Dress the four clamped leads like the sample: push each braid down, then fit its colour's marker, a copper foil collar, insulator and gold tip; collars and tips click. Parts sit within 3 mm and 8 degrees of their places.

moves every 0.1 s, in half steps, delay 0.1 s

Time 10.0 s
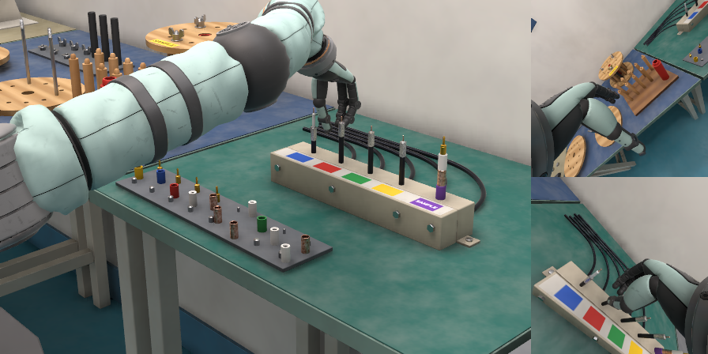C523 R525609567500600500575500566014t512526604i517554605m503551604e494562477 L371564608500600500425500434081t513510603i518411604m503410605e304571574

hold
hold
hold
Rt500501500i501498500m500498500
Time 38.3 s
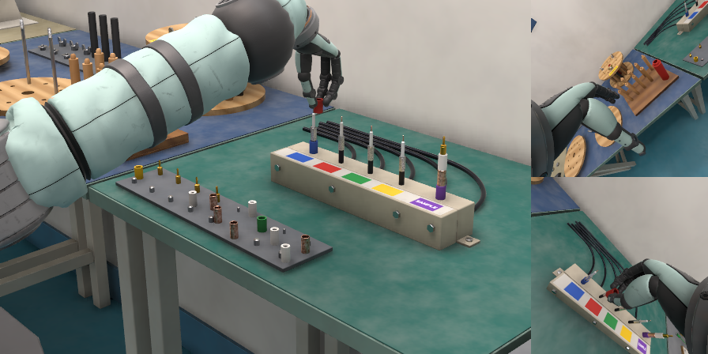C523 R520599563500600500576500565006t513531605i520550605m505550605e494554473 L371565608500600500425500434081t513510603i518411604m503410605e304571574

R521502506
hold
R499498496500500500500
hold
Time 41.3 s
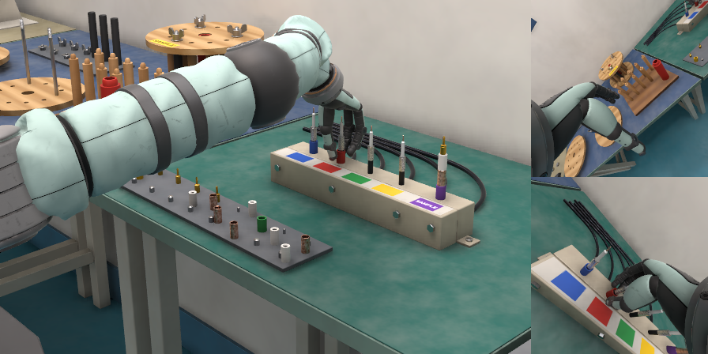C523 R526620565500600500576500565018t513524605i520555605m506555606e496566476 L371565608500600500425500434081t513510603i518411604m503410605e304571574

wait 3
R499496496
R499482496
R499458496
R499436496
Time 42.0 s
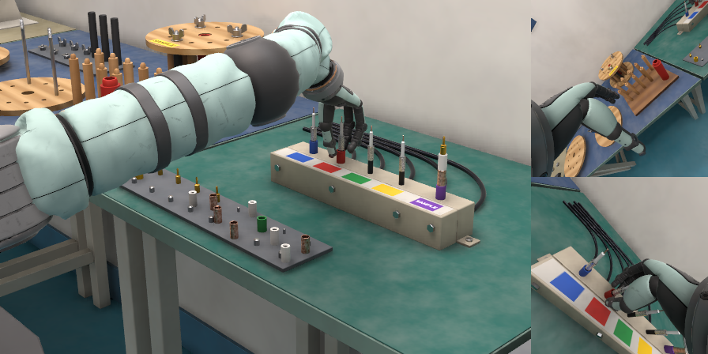C523 R526617565500600500576500565019t513523605i520555605m506555606e496566476 L371565608500600500425500434081t513510603i518411604m503410605e304571574

R499424496
R494434491
R486454479
R469476459e520480459
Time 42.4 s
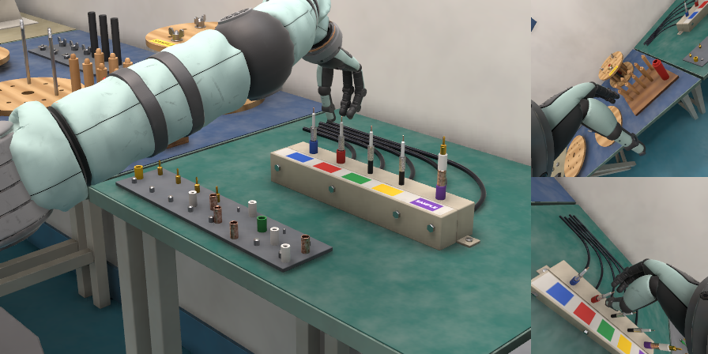C523 R525603564500600500576500565019t513523605i520555605m506555606e494558475 L371565608500600500425500434081t513510603i518411604m503410605e304571574

R451494437
R440506423
R435518418
R433530419
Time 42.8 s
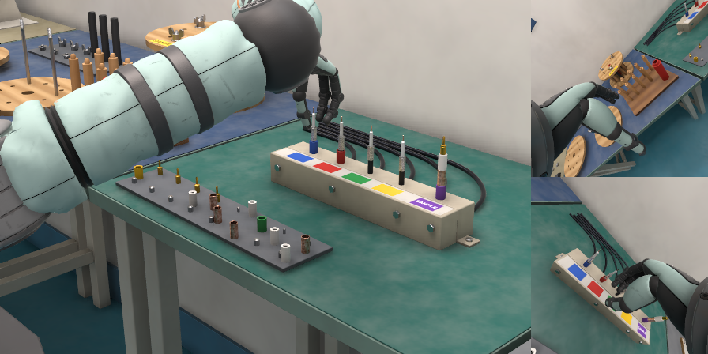C523 R514603551501600501576499565019t513523605i520555605m506555606e500552462 L371565608500600500425500434081t513510603i518411604m503410605e304571574

R436540422
R443552427
R450564435
R461562449
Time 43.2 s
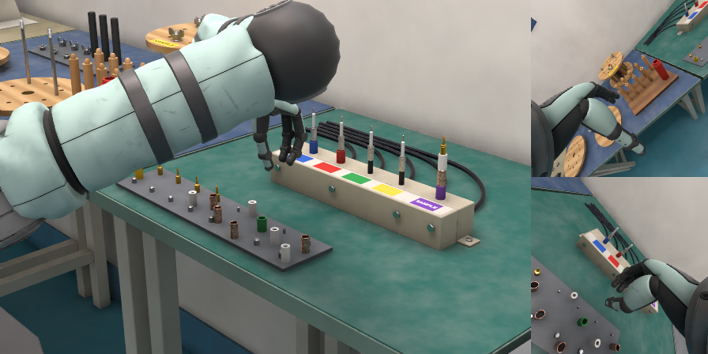C523 R501613535501600501576499565019t513523605i520555605m506555606e504551449 L371565608500600500425500434081t513510603i518411604m503410605e304571574

R476552469
R487534485
R495514493
R499500496
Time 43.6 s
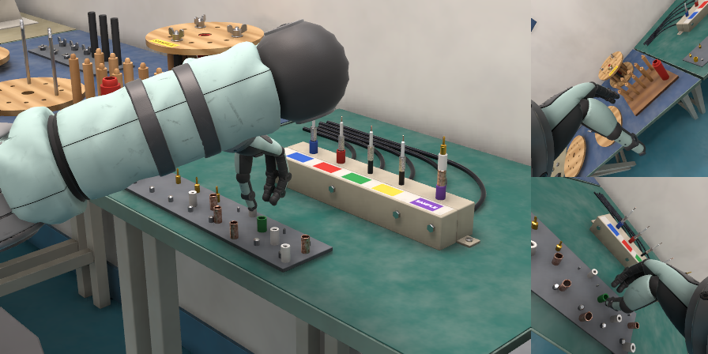C523 R496623529500600500576500565019t513523605i520555605m506555606e506555447 L371565608500600500425500434081t513510603i518411604m503410605e304571574

hold
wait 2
R500512498
R500528498
R500528498
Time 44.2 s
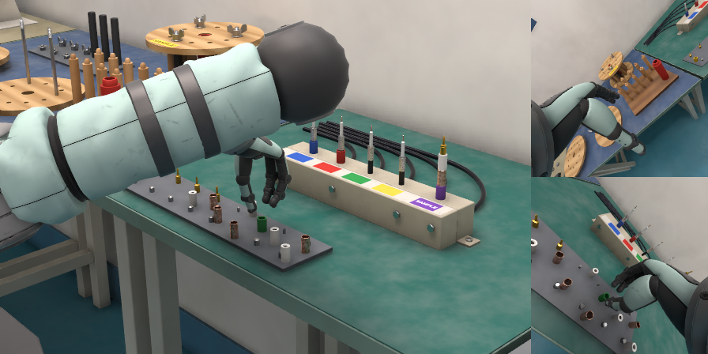C523 R496625529500600500576500565019t513523605i520555605m506555606e506556448 L371565608500600500425500434081t513510603i518411604m503410605e304571574

R498520498
R498508498
R499500496
hold
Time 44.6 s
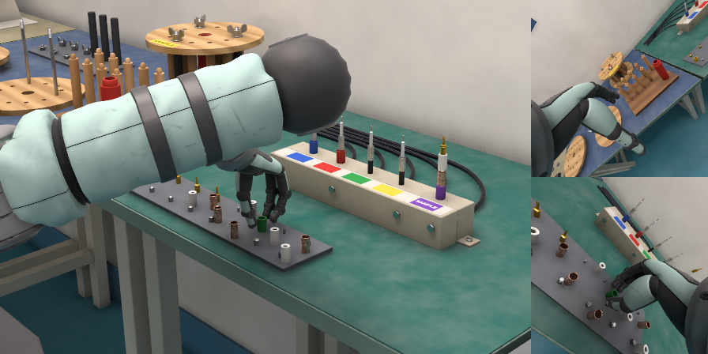C523 R496630529500600500576500565019t513523605i520555605m506555606e507559449 L371565608500600500425500434081t513510603i518411604m503410605e304571574

hold
R500498498t500505500i500497500m500496500
Rt500507500i500494500m500494500
Rt500507500
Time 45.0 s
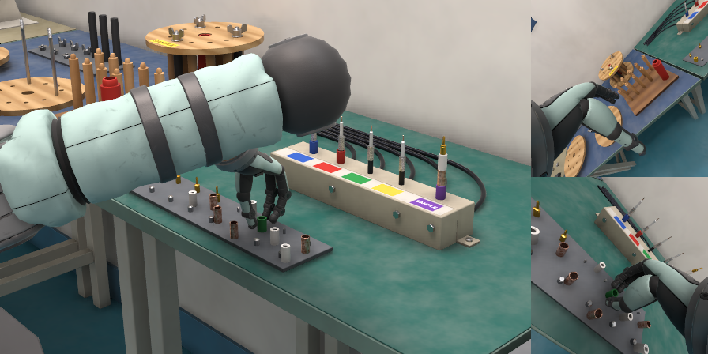C523 R496630529500600500576500565016t513525605i520554606m506554606e507559449 L371565608500600500425500434081t513510603i518411604m503410605e304571574

Rt500507500i500494500m500494500
Ri499494500m500494500
Rt500504498i499498499m500498499
Rt501509496i499497498m499497497
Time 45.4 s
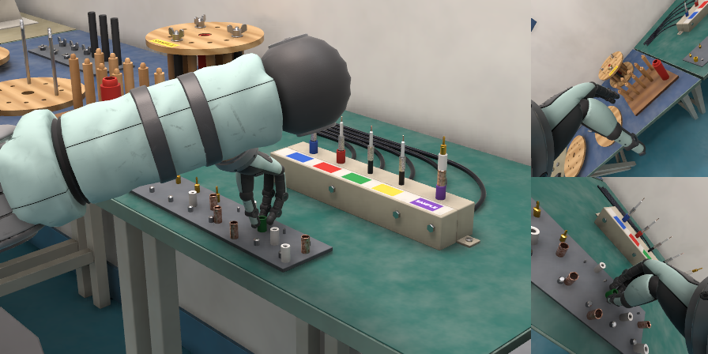C523 R496630529500600500576500565007t513529606i521548606m506548607e507559449 L371565608500600500425500434081t513510603i518411604m503410605e304571574

Rt501510496
Rt501509497
Rt500507498i499496499m500497499
R500492498
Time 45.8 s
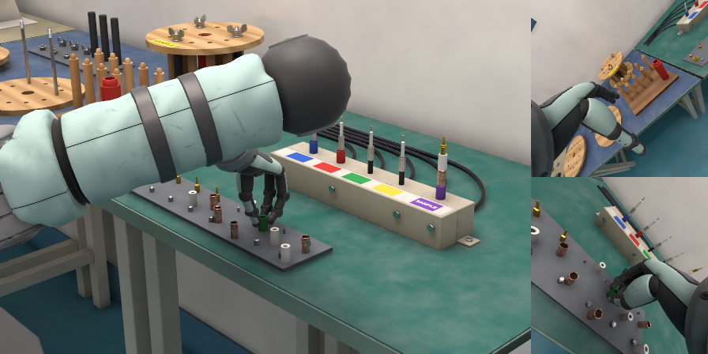C523 R496630529500600500576500565006t513531604i520549605m505549605e507559449 L371565608500600500425500434081t513510603i518411604m503410605e304571574

R500474498
R502450498
R512426502
R522412511
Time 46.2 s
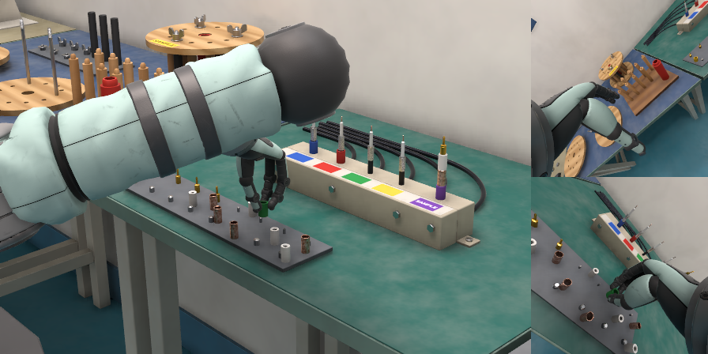C523 R497622529500600500576500565006t512530604i520549606m505549605e506556448 L371565608500600500425500434081t513510603i518411604m503410605e304571574

R539414520
R553424529
R566438538
R575452544
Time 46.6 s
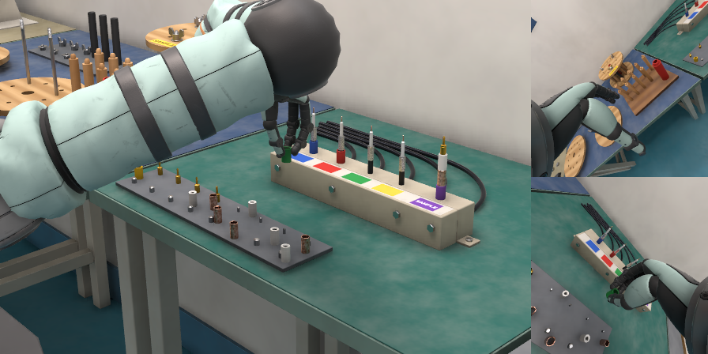C523 R507605535500600500576500565006t512530604i520549606m505549605e504549446 L371565608500600500425500434081t513510603i518411604m503410605e304571574

R580464547
R582476549
R582490549
R576498546
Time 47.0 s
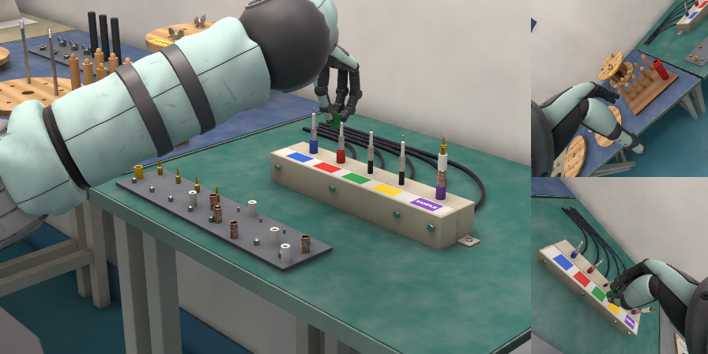C523 R525598546499600499576501565006t512530604i520549606m505549605e502550454 L371565608500600500425500434081t513510603i518411604m503410605e304571574

R560504536
R538506524
R518504510
hold
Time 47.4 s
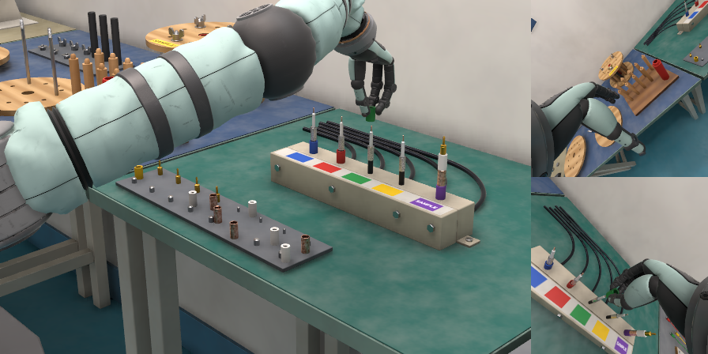C523 R536599554499600500576501565006t512530604i520549606m505549605e499555466 L371565609500600500425500434081t513510603i518411604m503410605e304571574

hold
hold
R498514498
R498530498
